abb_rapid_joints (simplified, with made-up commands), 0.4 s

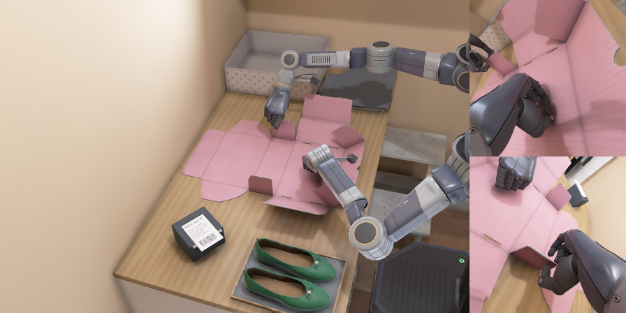R joints 16 82 -82 21 117 -75 -91, 678 -151 867, 14 -1 -99, 5 100 0, 9, tips 17 30 106, 18 65 107, 6 44 73, -10 40 66, -21 39 59. L joints 32 60 -84 83 75 -57 -26, 495 7 796, 1 -1 -100, -32 95 -2, 0, tips 18 -40 104, 20 -50 105, 7 -45 63, -11 -43 56, -22 -42 51. Torso joints 516. Base. Camera 289 1150 2009, 30 -66 -69, -94 -33 -9
T_ROB_R: MoveAbsJ [15.9,82.3,-82.1,21.3,116.8,-75.2,-91.0], v10, fine, tool0;
T_ROB_R: g_MoveTo 9.4;
T_ROB_R: Set_thumb [17.3,29.7,105.7];
T_ROB_R: Set_index [17.8,64.6,106.8];
T_ROB_R: Set_middle [6.4,43.6,73.5];
T_ROB_R: Set_ring [-9.8,40.3,65.5];
T_ROB_R: Set_little [-21.0,39.4,59.1];
T_ROB_L: MoveAbsJ [31.7,59.8,-84.3,83.4,74.9,-56.5,-26.0], v10, fine, tool0;
T_ROB_L: g_MoveTo 0.0;
T_ROB_L: Set_thumb [17.6,-39.7,104.3];
T_ROB_L: Set_index [19.8,-50.0,105.2];
T_ROB_L: Set_middle [6.7,-44.7,63.3];
T_ROB_L: Set_ring [-10.5,-42.8,56.1];
T_ROB_L: Set_little [-22.3,-42.3,51.1];
Set_torso [515.7];
Set_base [0.0,0.0,0.0];

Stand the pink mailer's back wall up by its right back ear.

T_ROB_R: MoveAbsJ [15.2,82.4,-81.9,20.2,116.8,-75.4,-91.3], v20, fine, tool0;
T_ROB_R: g_MoveTo 3.4;
T_ROB_R: Set_thumb [17.3,34.0,106.6];
T_ROB_R: Set_index [17.9,58.8,107.8];
T_ROB_R: Set_middle [6.4,43.5,74.2];
T_ROB_R: Set_ring [-9.8,40.3,65.2];
T_ROB_R: Set_little [-21.1,39.3,58.8];
T_ROB_L: MoveAbsJ [31.4,59.1,-85.4,82.3,74.0,-56.2,-26.5], v20, fine, tool0;
T_ROB_L: Set_thumb [19.2,-51.2,99.2];
T_ROB_L: Set_index [21.5,-40.3,100.8];
T_ROB_L: Set_middle [6.7,-44.7,63.9];
T_ROB_L: Set_ring [-10.6,-42.6,56.8];
T_ROB_L: Set_little [-21.9,-42.3,50.9];
Set_torso [514.7];
